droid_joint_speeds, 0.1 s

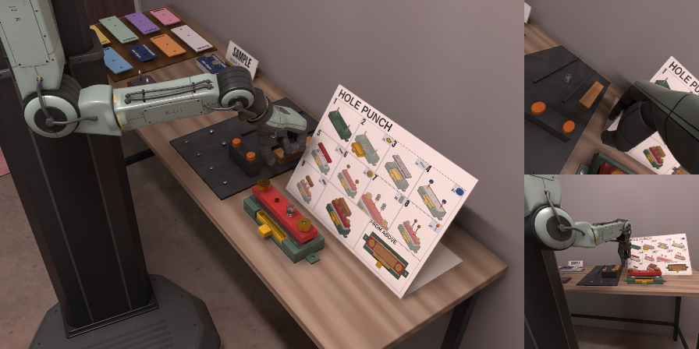R joints -75 -5 102 16 -64 -28, 128 452 86, 0 0 -100, -18 98 0, 13, tips 19 33 148, 21 79 150, 8 52 90, -13 49 79. Torso joints 815. Base. Camera 1073 6 921, -70 30 -65, 39 92 0

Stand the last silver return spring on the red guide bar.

[-0.79, 0.12, -0.26, -0.49, 0.30, 0.85, 0.89, 0.000, 0.000, 0.000, 0.000, 0.000, 0.000, 0.000, 0.000, 0.000, 0.000, 0.000, 0.000, 0.000, 0.000, 0.000, 0.00]
